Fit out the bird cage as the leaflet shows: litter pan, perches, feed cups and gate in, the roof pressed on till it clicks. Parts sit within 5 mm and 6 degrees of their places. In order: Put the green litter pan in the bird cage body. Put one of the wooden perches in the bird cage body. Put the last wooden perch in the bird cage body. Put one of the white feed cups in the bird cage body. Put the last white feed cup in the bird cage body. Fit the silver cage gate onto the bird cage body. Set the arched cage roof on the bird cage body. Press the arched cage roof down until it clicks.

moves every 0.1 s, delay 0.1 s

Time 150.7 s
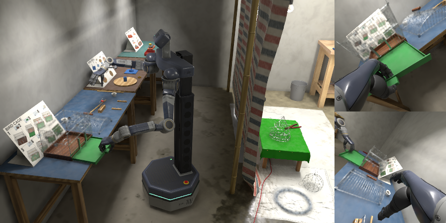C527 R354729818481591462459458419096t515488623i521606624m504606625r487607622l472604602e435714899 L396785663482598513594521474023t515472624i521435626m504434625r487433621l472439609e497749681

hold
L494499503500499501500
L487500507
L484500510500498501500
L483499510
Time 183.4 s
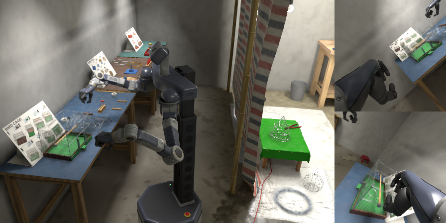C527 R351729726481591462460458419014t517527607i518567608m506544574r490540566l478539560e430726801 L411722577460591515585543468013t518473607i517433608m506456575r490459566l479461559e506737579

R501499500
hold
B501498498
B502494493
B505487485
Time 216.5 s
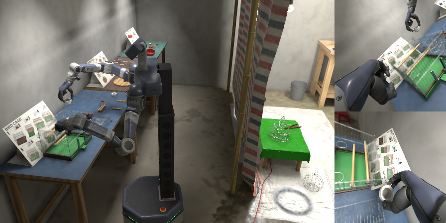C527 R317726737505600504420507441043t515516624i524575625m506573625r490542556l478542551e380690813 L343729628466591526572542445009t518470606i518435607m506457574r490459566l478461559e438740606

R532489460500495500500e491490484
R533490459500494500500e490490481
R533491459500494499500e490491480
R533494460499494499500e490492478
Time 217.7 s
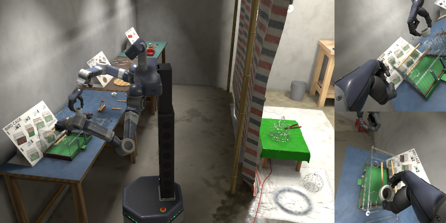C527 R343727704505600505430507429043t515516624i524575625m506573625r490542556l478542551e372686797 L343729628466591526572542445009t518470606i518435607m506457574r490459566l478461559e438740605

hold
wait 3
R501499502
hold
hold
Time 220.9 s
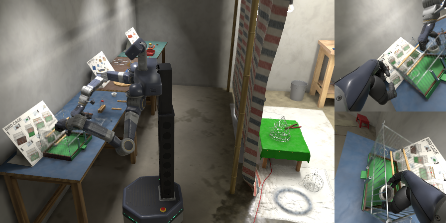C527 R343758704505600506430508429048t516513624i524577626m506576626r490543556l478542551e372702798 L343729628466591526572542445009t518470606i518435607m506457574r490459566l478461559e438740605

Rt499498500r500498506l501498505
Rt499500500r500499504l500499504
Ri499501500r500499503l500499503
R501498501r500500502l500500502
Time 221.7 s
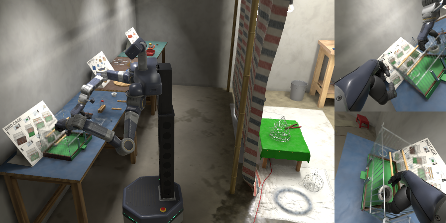C527 R343755704505600506430508429057t515511624i523583626m506583626r490541563l478540557e372699798 L343729628466591526572542445009t518470606i518435607m506457574r490459566l478461559e438740605

R501468501r500500502
R501462501l500500501
R501457501
R501459501e501478497
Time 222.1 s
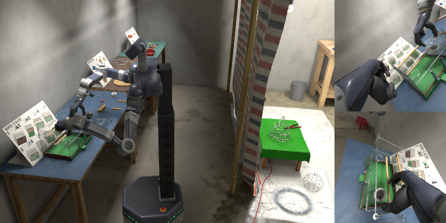C527 R343742704505600506430508429057t515511624i523583626m506583626r490541565l478540559e372693798 L343729628466591526572542445009t518470606i518435607m506457574r490459566l478461559e438740605

R501469501
R501480501r500499501
R501489501
hold
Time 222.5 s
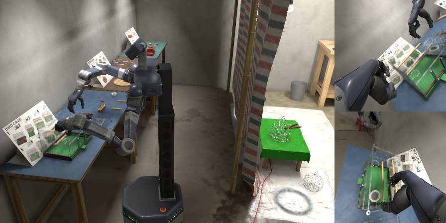C527 R343728704505600506430508429057t515511624i523583626m506583626r490541566l478540559e372686797 L343729628466591526572542445009t518470606i518435607m506457574r490459566l478461559e438740605

hold
R501499501
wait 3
Lt500503504i499497505m500500504
Lt500514514i498484515m499496521
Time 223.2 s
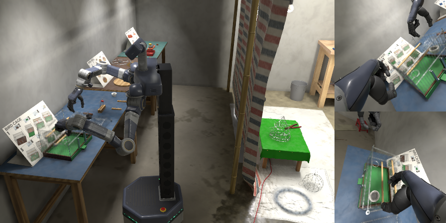C527 R343727704505600506430508429057t515511624i523583626m506583626r490540566l478540559e372685797 L343729628466591526572542445009t518470606i518435608m506457574r490459566l478461559e438740605

Lt500525518i503469517m498475543
Lt499534512i505466510m499451545
Lt499528503i507477501m501443527
Lt498517499m502464508
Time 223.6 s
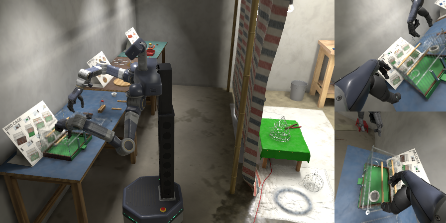C527 R343727704505600506430508429057t515511624i523583626m506583626r490540566l478540559e372685797 L343729628466591526572542445075t517501625i520399626m504423623r490459566l478461559e438740605

Lm501481500
Li501497499
Lm500496500
hold
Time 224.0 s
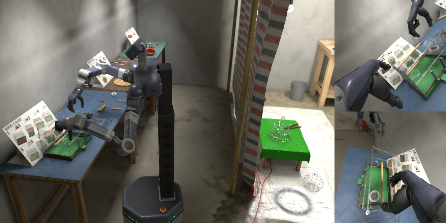C527 R343727704505600506430508429057t515511624i523583626m506583626r490540566l478540559e372685797 L343729628466591526572542445096t516512623i523398625m506394626r490459566l478461559e438740605

R500500505499500501500 L501496501t499491501i500505500m500506500
R499500516498500502500 L501488501i500511500m500512499
R498500528496500503500 L501482502t500492501m500511500
R496500540495500504500e520513540 L501482502t500494500i501505498m500505500
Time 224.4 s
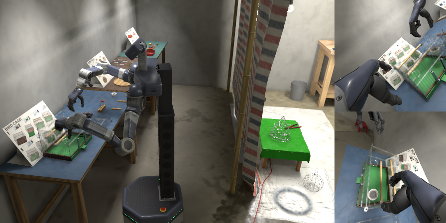C527 R342727708503600504430505429057t515511624i523583626m506583626r490540566l478540559e373686800 L343726628466591526572542445084t515504624i523406627m506403625r490459566l478461559e437739604

R495501548494500506500e528516546 L501486502t500495500m500504500
R495501551494500506500e534519547 Lt500495500
R494501551494499506500e536523541 Lt500499500
R494501551494499506500e540526537
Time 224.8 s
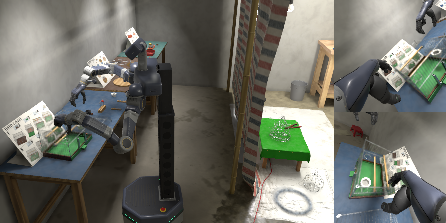C527 R339727729495600495430492429057t515511624i523583626m506583626r490540566l478540559e385693820 L343721629466591526572542445075t515498624i524408625m506408625r490459566l478461559e436735603

R494501551494499506500e542528532
R494501551494500506500e541530524
R494501550494500505500e540529519
R494501550494499505500e537528513
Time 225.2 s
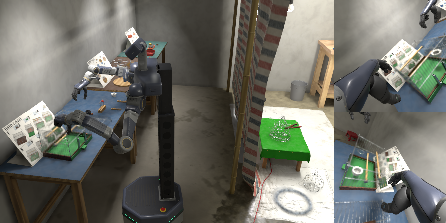C527 R336728751485598485432479430057t515511624i523583626m506583626r490540566l478540559e404706835 L343721629466591526572542445075t515498624i524408625m506408625r490459566l478461559e436735603

R494502551494499506500e534528508
R494502551494500506500e531527504
R494501549495500506500e524524500
R494501545495499506500e518520498
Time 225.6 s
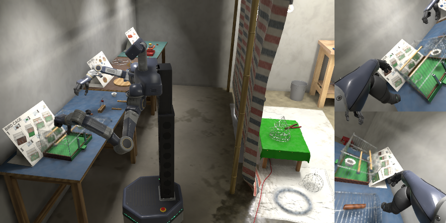C527 R332728773477594476435466432057t515511624i523583626m506583626r490540566l478540559e420718839 L343721629466591526572542445075t515498624i524408625m506408625r490459566l478461559e436735603

R495501538495499505500
R497501528497500503500
R499500517
R500500507500500501500
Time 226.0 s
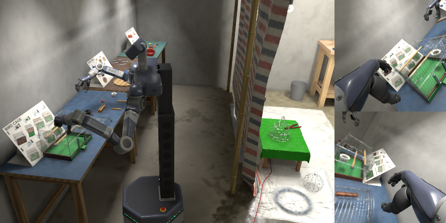C527 R329729788471591470438458434057t515511624i523583626m506583626r490540566l478540559e426726838 L343721629466591526572542445075t515498624i524408625m506408625r490459566l478461559e436735603

hold
R501499499500500500500
hold
B500499498
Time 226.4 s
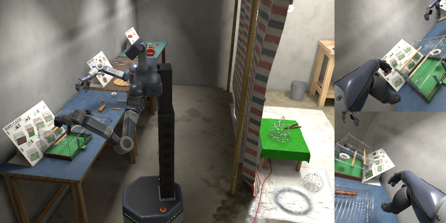C527 R329729789471591469438458434057t515511624i523583626m506583626r490540566l478540559e426727838 L343721629466591526572542445075t515498624i524408625m506408625r490459566l478461559e436735603

B500493491
B499483481
B499473469
B498465458
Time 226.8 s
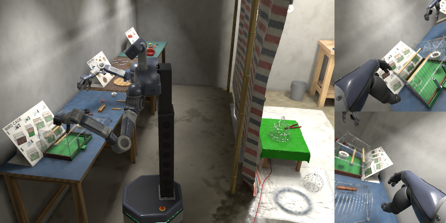C527 R332728797470591471435458436057t515511624i523583626m506583626r490540566l478540559e430726842 L339722637467590528570543443075t515498624i524408625m506408625r490459566l478461559e432735607

B497457448
R502500502 B496450440
B495445434
B494441429
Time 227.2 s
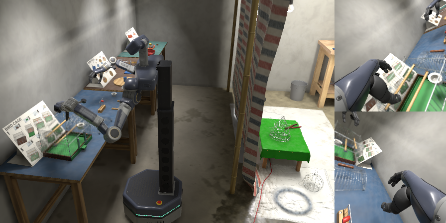C527 R347729840465591476426458448057t515511624i523583626m506583626r490540566l478540559e449726865 L327722681473591532559542431075t515498624i524408625m506408625r490459566l478461559e415735632

B494438425
B494437424
B494438424
B494440426
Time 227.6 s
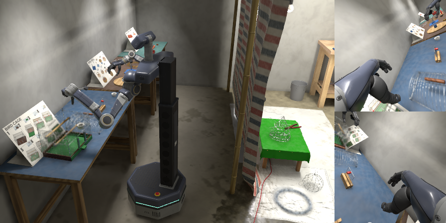C527 R380729892461591485416458467057t515511624i523583626m506583626r490540566l478540559e484726892 L324722742481591537542542420075t515498624i524408625m506408625r490459566l478461559e398735673

L502499498 B495443431
B496447437
B496453444
B497461452
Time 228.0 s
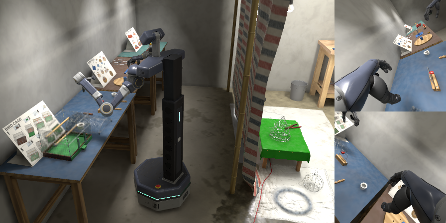C527 R419729931458591493411458485057t515511624i523583626m506583626r490540566l478540559e522727910 L333721796489591540524542413075t515498624i524408625m506408625r490459566l478461559e391735714

B498469462
B499478473
B499488485
hold
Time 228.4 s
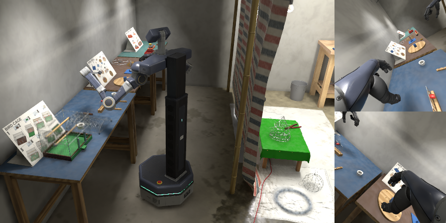C527 R441729947458591497410458494057t515511624i523583626m506583626r490540566l478540559e544726916 L342721822493591541515542410075t515498624i524408625m506408625r490459566l478461559e391735737

hold
hold
hold
hold
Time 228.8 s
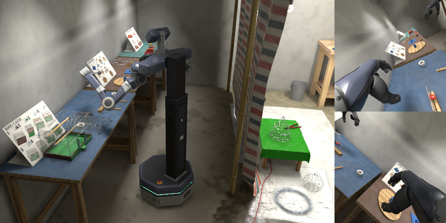C527 R441729947458591498409458494057t515511624i523583626m506583626r490540566l478540559e546726916 L341722821493591542515542411075t515498624i524408625m506408625r490459566l478461559e391735739

hold
hold
hold
L504505508498501500500
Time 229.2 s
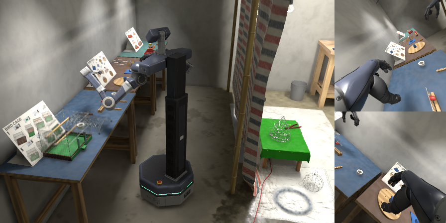C527 R442729947458591498409458494057t515511624i523583626m506583626r490540566l478540559e546726916 L342721822493591542515542411075t515498624i524408625m506408625r490459566l478461559e391735739

L508511519497501500500
L511516530495502500500
L513520538493502500500
L515522541493502500500e488496518
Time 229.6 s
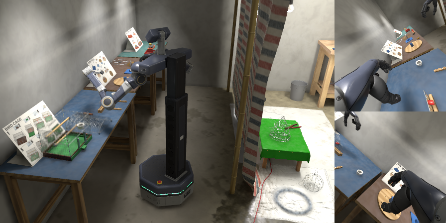C527 R441729947458591498409458494057t515511624i523583626m506583626r490540566l478540559e546726916 L345727832495593536512536408075t515498624i524408625m506408625r490459566l478461559e389736742

L516523541493503500500
L515523541493503500500
L515522542493502500500
L515522542493502500500
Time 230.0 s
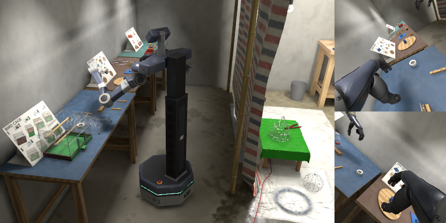C527 R441729947458591498409458494057t515511624i523583626m506583626r490540566l478540559e546727916 L351738850497597525509525404075t515498624i524408625m506408625r490459566l478461559e384735752

L515523541493503500500e488491531
L516523541493503500500
L515523541493502500500
L515523541493502500500
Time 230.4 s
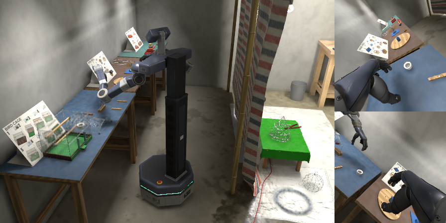C527 R441729947458591498409458494057t515511624i523583626m506583626r490540566l478540559e546726916 L358749869498599514505514401075t515498624i524408625m506408625r490459566l478461559e379731766

L515522542493503500500
L515522542493503500500e499489544
L515522541493503500500e502488545
L514521538494502500500e506490544
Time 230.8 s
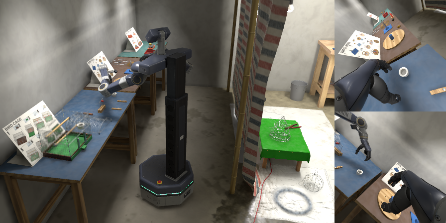C527 R441729947458591498409458494057t515511624i523583626m506583626r490540566l478540559e546726916 L364759888499600502501502400075t515498624i524408625m506408625r490459566l478461559e377728784

L513519534495502500500
L509513524496502500500
L505507514498501500500
L502503506
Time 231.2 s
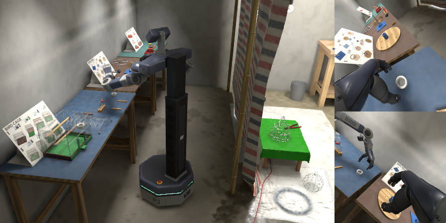C527 R442729948458591498409458494057t515511624i523583626m506583626r490540566l478540559e546726916 L369767901500600493497493400075t515498624i524408625m506408625r490459566l478461559e380724802

L501501501
L501500499500500500500
hold
hold
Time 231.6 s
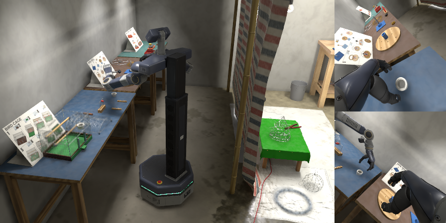C527 R441729947458591498409458494057t515511624i523583626m506583626r490540566l478540559e546726916 L369768902500600493497493400075t515498624i524408625m506408625r490459566l478461559e381723804

hold
hold
L500499498
L499499497
hold
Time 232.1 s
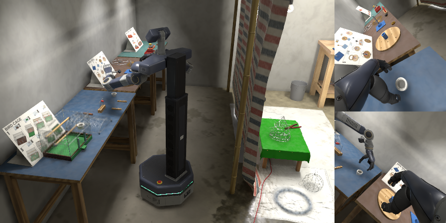C527 R442729947458591498410458494057t515511624i523583626m506583626r490540566l478540559e546726916 L369768902500600493497493400075t515498624i524408625m506408625r490459566l478461559e381723804

hold
hold
L500507499
L501516499
L501520499
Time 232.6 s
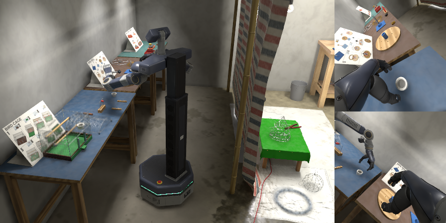C527 R442729947458591498410458494057t515511624i523583626m506583626r490540566l478540559e546726916 L369769902500600493497493400075t515498624i524408625m506408625r490459566l478461559e381724804

L500520499
L500519498
L501517498
L500514499
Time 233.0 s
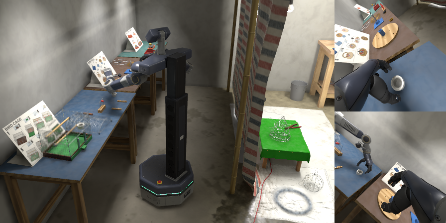C527 R441729947458591498409458494057t515511624i523583626m506583626r490540566l478540559e546726916 L369778902500600493497493400075t515498624i524408625m506408625r490459566l478461559e383728804

L500511499
L501509499
L501508498
hold
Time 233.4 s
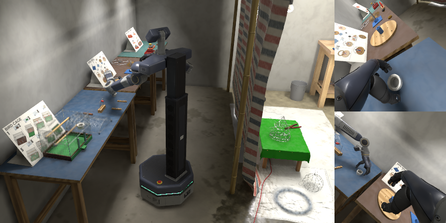C527 R442729947458591498409458494057t515511624i523583626m506583626r490540566l478540559e546726916 L369784902500600493497493400075t515498624i524408625m506408625r490459566l478461559e385730805

hold
L500499499t500495500i500506500m500504500
Lt500488500i500513500m500512500
Lt500488500i500513500m500512500
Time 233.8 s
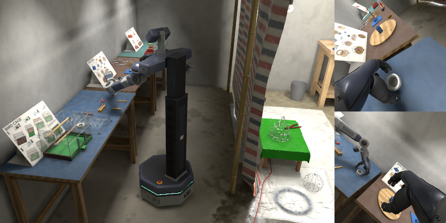C527 R442729947458591498410458494057t515511624i523583626m506583626r490540566l478540559e546726916 L369785902500600493497493400074t515498624i524410625m506409625r490459566l478461559e385731805

Lt500489500i500513500m500512500
Lt500490500i500511500m500512500
Lt500490500i500505500m500510500
Lt500501500i499500500m501500500
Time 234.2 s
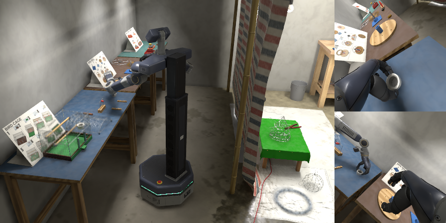C527 R442729947458591498410458494057t515511624i523583626m506583626r490540566l478540559e546726916 L369785902500600493497493400045t515485625i524425625m506424625r490459566l478461559e385731805

Lt500496499i499501499m500500499
Lt501492498i499504499m500502498r500500497l501499498
Lt501488498i499506499m500505498
Lm500505499r500500497l501499497
L501494498t501489499i499507499m500506499r500500497e497495500
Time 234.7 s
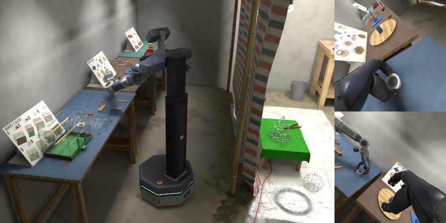C527 R441729947458591498410458494057t515511624i523583626m506583626r490540566l478540559e546726916 L369785902500600493497493400044t515484624i524426625m506425625r490459564l479460557e385731805

L500487498l501500498
L500481498t500491499i500506499m500505499r500500497l500500498
L500476499t500491499i500506500m500505500l500500498
L500478499t500494499i500504500m500503500r500499497l500500498
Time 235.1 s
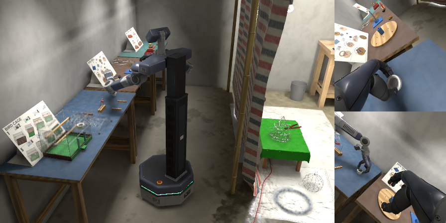C527 R441729947458591498410458494057t515511624i523583626m506583626r490540566l478540559e546727916 L369780902500600493497493400036t515480624i523429625m506429624r490459561l479460555e384729804

L500483498l500499498
L500489498r500499498l500499498
L500495499t501491499i500505499m500504499r500499498
hold
